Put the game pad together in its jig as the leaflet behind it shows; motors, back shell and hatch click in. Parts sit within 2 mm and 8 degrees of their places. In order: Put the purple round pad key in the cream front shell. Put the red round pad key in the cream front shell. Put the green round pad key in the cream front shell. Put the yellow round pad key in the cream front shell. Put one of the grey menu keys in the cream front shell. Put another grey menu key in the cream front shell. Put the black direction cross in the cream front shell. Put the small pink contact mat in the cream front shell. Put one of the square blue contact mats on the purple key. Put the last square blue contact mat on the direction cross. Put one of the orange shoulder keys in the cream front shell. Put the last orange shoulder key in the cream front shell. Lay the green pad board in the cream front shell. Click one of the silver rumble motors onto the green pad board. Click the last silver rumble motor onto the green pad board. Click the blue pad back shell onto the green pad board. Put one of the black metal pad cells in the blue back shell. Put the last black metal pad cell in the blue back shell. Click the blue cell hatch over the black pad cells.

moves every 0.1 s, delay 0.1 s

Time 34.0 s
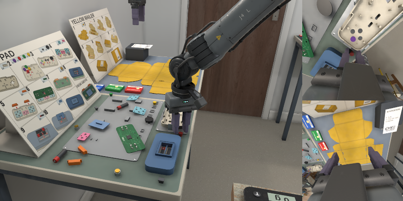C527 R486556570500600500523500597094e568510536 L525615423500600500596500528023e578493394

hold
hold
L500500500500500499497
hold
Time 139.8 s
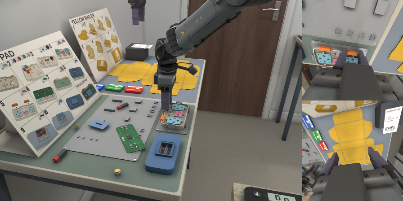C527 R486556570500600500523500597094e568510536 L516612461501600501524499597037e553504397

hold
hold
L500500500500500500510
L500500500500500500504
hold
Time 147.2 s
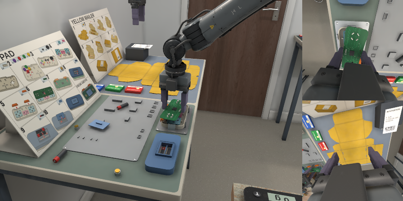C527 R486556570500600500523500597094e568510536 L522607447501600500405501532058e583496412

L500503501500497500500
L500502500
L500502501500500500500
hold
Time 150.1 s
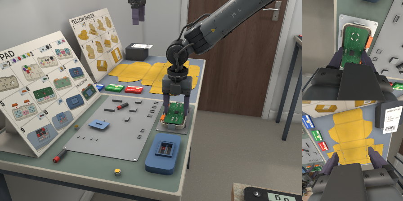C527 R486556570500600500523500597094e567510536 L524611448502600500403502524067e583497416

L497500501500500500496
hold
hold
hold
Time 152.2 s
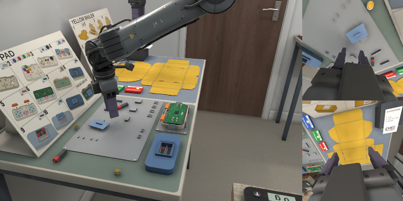C527 R486556570500600500523500597094e568511536 L464606436512599502472502596041e533510415

L449500489501525497500
L452500489500524498496
L461501491500520498500
L472503493500514498496
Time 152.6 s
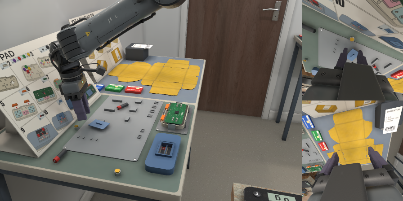C527 R486555570500600500523500597094e568511536 L443606431516599497508502600033e506505415

L485504496500508499500
L494504498500503500496
hold
L500501500500500500497
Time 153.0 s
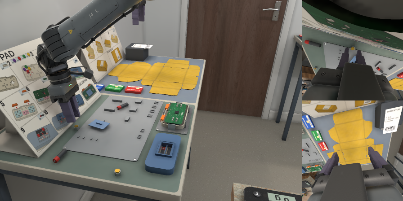C527 R486556570500600500523500597094e568511536 L439608430516599496515501599025e499502416

hold
hold
hold
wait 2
L501504500
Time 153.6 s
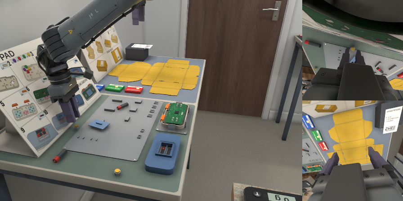C527 R486556570500600500523500597094e567511536 L439608430516599496515501599022e499502416

L502508500499500501500
L502510501
L502510501
L500508500
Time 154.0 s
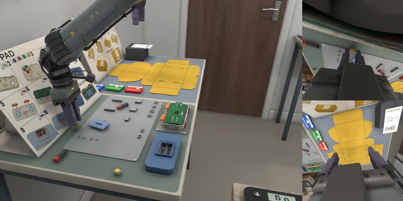C527 R486556570500600500523500597094e567511536 L439612430516599495515502599022e497501417

L501507499
L501505500
L501503500
L500501500
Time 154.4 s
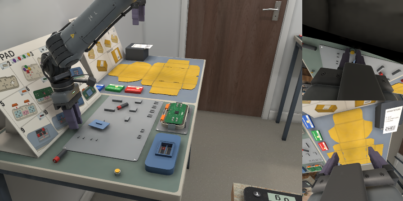C527 R486556570500600500523500597094e568511536 L440614430516599495515502599022e496500418

hold
L500500500500500500478
hold
hold
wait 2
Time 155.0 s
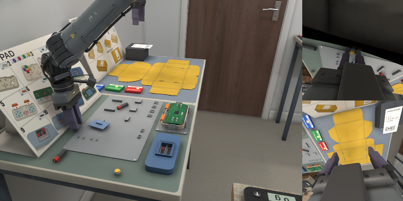C527 R486556570500600500523500597094e567511536 L440614430516599495515502599012e495500419

hold
hold
hold
L500496500
L500492500
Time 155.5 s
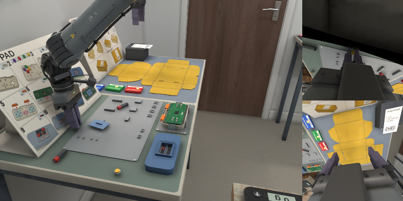C527 R486556570500600500523500597094e567511536 L440614430516599495515502599011e496501418

L501488500
L503484501
L512483501e524509488
L522484501501500501500e534511486
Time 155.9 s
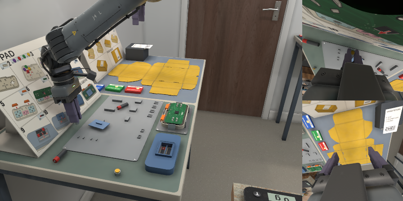C527 R486556570500600500523500597094e567511536 L442607431515599495515502599011e504504414

L535489501501501502500
L544494502501502502500
L550498503501502502500
L551500503501501503500
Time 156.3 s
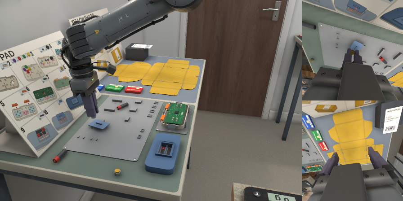C527 R486556570500600500523500597094e567511536 L457603431512599496517502598012e520508410

L551501503501501503500
L551501503501502502500
L551501503501502502500
L550501503501501503500
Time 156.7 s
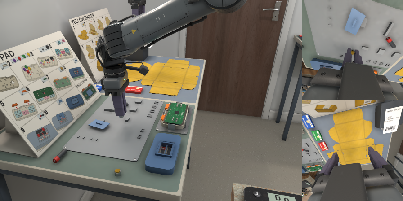C527 R486556570500600500523500597094e567511536 L483603433507600497520501598012e546506399

L551500503501501503500
L551500504501502502500
L550500504501502502500
L548500503501502503500
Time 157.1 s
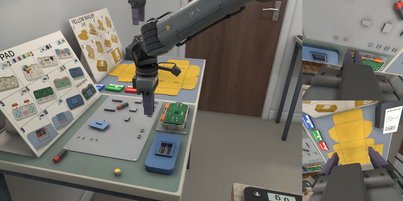C527 R486556570500600500523500597094e567511536 L505603434503600498522501598012e559498387

L542501502501501503500
L534502502501501502500e505487483
L521502502e501493490
L510503500
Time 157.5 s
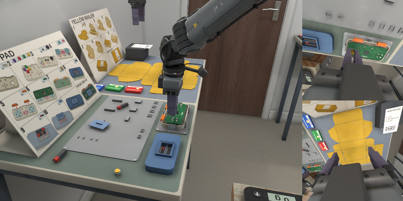C527 R486556570500600500523500597094e567511536 L521604435500600499524500597012e562492379

L503504500
L501503501
L500502501
L500502500
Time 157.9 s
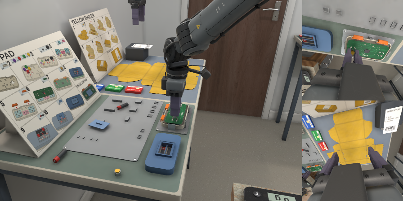C527 R486556570500600500523500597094e567511536 L521605435500600500524500597012e562492379

hold
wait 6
L500501500
L500502499
L500503499
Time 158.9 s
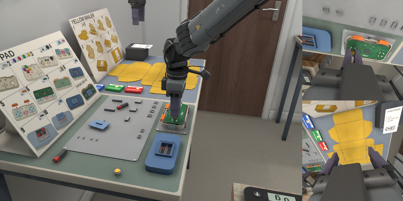C527 R486556570500600500523500597094e567511536 L521606435500600499524500597012e562493380

L500503500
L500503500
L500504500
L500504500
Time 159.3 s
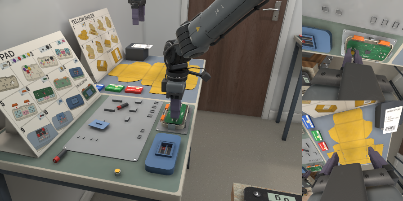C527 R486556570500600500523500597094e567511536 L521607435500600500524500597012e562493380

L500503500
hold
hold
L500503499
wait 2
L500505499
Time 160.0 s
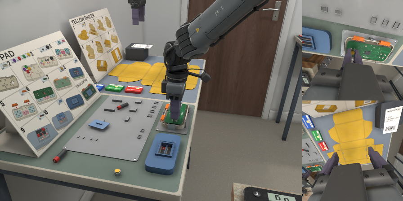C527 R486556570500600500523500597094e568511536 L521608435500600500524500597012e562493380

L500507499
L500510499
L500511500
L500513499
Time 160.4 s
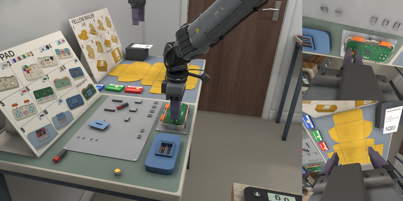C527 R486556570500600500523500597094e568510536 L521608435500600500524500597012e561494381

L500515499
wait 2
L500512499
L500508499
L500505499
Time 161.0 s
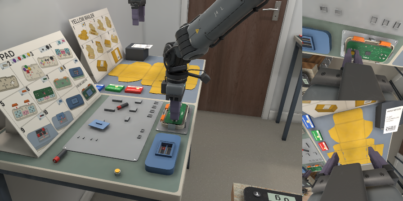C527 R486556570500600500523500597094e568511536 L521609435501600500524500597012e561494381

L500502499
L500501499
L500501499499500500510
L500501499500500500504
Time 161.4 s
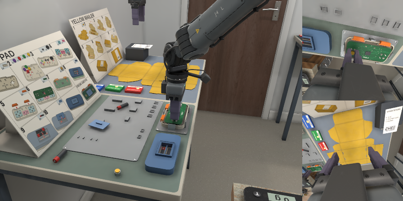C527 R486556570500600500523500597094e567511536 L521608435500600500524500597012e561494381

L500501499500500500500
hold
hold
hold
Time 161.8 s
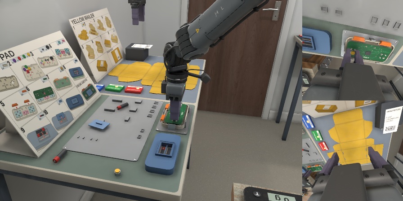C527 R486555570500600500523500597094e567511536 L521608435500600500524500597016e561493381

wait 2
L500498500
L500495500
L498493497
L495492493
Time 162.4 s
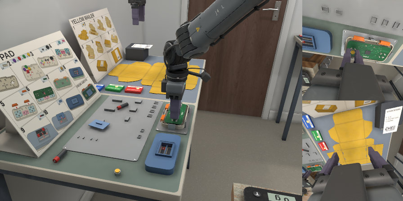C527 R486555570500600500523500597094e567511536 L521607435500600499524500597016e562493380

L488493484
L482497474500500500506
L476499466
L472500461
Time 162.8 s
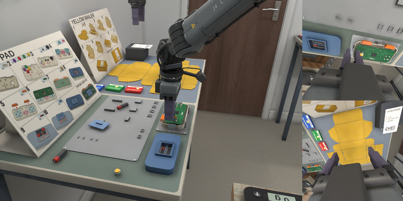C527 R486555570500600500523500597094e567511536 L515605426500600500524500597016e562491377

L470500459e486497490
L470500459
L471500459
L472500460
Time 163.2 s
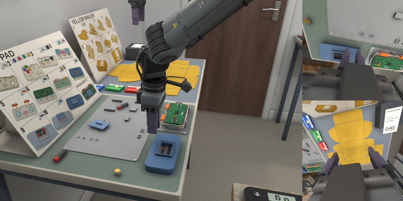C527 R486555570500600500523500597094e567511536 L501605406500600500524500597022e555489372

L471500459
L471500459
L471500460
L473501463
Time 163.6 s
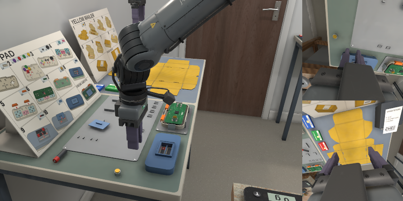C527 R486556570500600500523500597094e567511536 L489604390500600500524500597022e549489370

L478503470
L484506478
L491507488
L497506495
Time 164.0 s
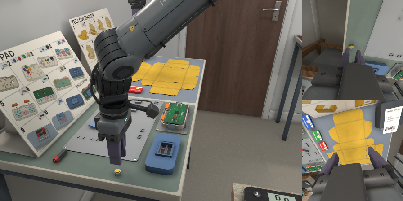C527 R486555570500600500523500597094e568511536 L480606377500600500524500597022e540489369

L500504499
L500502500
L499501500
hold
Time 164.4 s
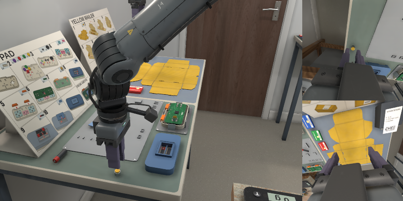C527 R486556570500600500523500597094e568511536 L480608377500600500524500597022e538490370

hold
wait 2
L501504500
L501508501
L500510501
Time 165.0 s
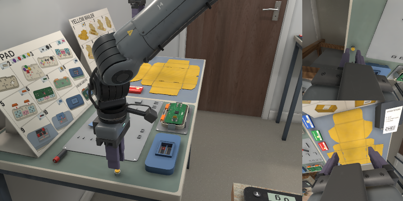C527 R486556570500600500523500597094e567511536 L480609377500600499524500597022e538490370

L500510501
L500509500
L500507500
L500505500
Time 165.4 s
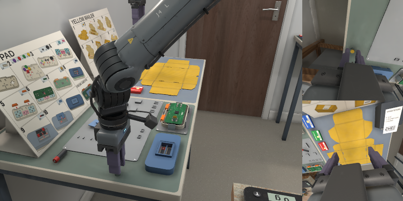C527 R486556570500600500523500597094e568511536 L480613377500600500524500597022e536492373

L500503500
hold
hold
L500500500501500500478
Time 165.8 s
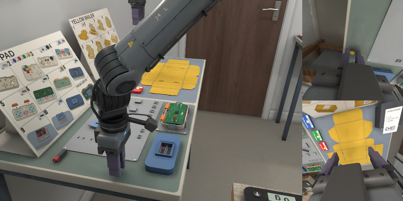C527 R486556570500600500523500597094e568511536 L480614377500600499524500597022e536493373

hold
hold
hold
hold
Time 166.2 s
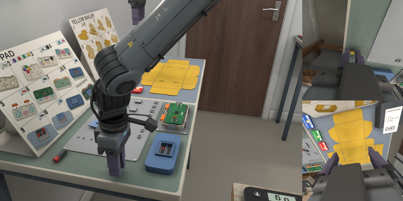C527 R486556570500600500523500597094e567511536 L480614377500600500524500597014e536493373

hold
hold
hold
L500496500
L500492500
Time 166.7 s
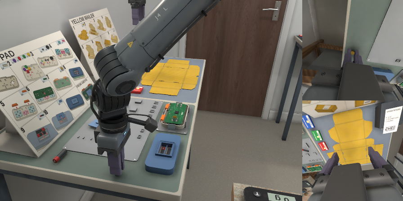C527 R486556570500600500523500597094e567511536 L480614377500600500524500597011e536492373

L501487501
L502483503
L506481510
L512481520
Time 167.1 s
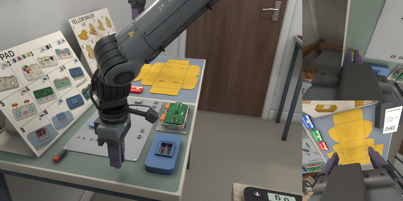C527 R486556570500600500523500597094e567511536 L481606379500600500524500597011e540489369

L519485532
L523489540
L525494544
L525498545
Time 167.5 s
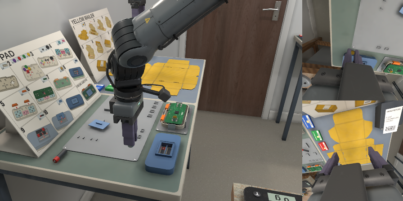C527 R486556570500600500523500597094e567511536 L489601393500600500524500597011e547488369

L525500545
L526501545
L526501545
L526500545
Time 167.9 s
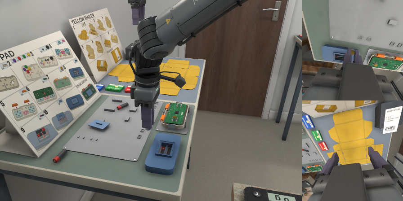C527 R486556570500600500523500597094e567511536 L502601416500600500524500597011e557491375

L525500545e507504509
L525500545e504505509
L525500545e502507510
L526500545
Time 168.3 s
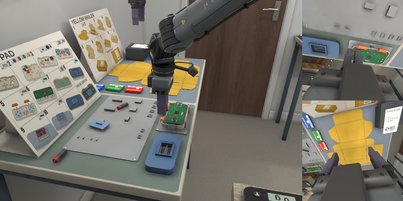C527 R486556570500600500523500597094e568511536 L514601436500600500524500597011e559493380

L526500545
L524500543
L521502537
L517504530
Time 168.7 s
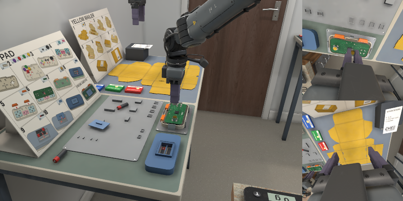C527 R486556570500600500523500597094e568511536 L524602455500600500524500597011e557498386

L511505519
L505505509
L502506502
L500506501
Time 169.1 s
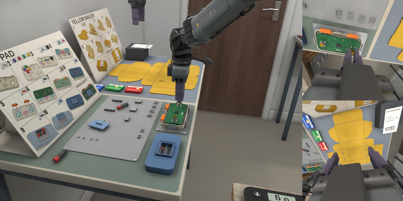C527 R486556570500600500523500597094e568511536 L527604460500600500524500597011e556500389

L500504501
L500503500
hold
hold
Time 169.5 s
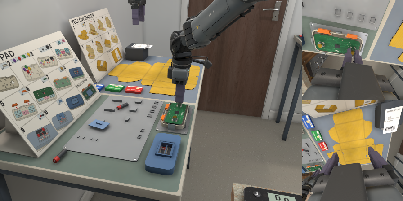C527 R486556570500600500523500597094e567511536 L528606460500600500524500597011e556501390

L499500500
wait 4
L500501500
hold
L500502501
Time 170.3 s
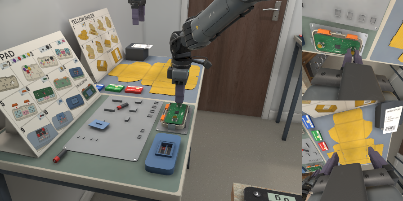C527 R486556570500600500523500597094e567511536 L527606460500600500524500597011e556501390

L500504501
L500504500
L500503500
L500503500
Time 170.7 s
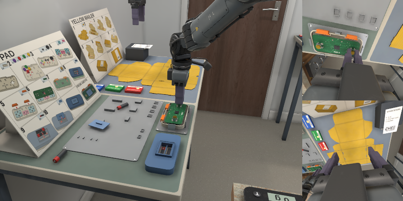C527 R486556570500600500523500597094e567511536 L527608461500600500524500597011e556501391

L500503500
hold
hold
hold
L500505500
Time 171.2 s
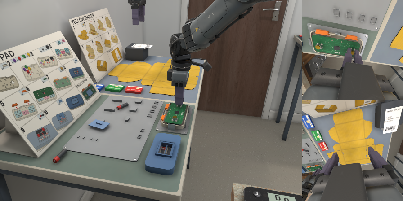C527 R486556570500600500523500597094e567511536 L527608461500600500524500597011e556501392

L500507500
L500509499
L500511500
L500513500
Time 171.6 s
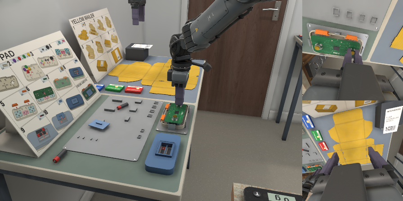C527 R486556570500600500523500597094e568510536 L527608461500600500524500597012e556502392

L500514500
hold
L500514499
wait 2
L500511499
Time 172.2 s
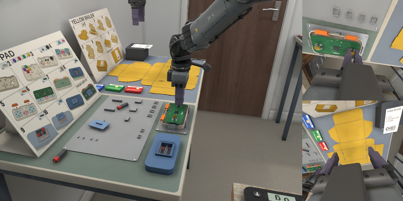C527 R486556570500600500523500597094e568511536 L527609461501600500524500597012e556502392

L500507499
L500504499
L500502499
L500501499
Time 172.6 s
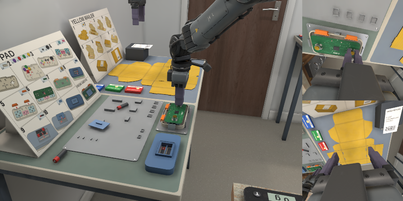C527 R486556570500600500523500597094e567511536 L527608461500600500524499597012e556502392

L500500499500499500510
L500500500500499500504
L500500500
hold
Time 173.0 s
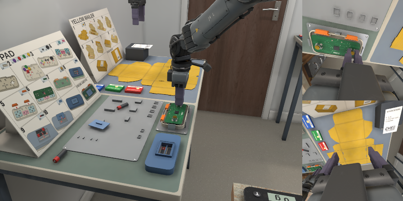C527 R486555570500600500523500597094e567511536 L527608461500600501523499597015e556501392

hold
hold
hold
hold
L500497500
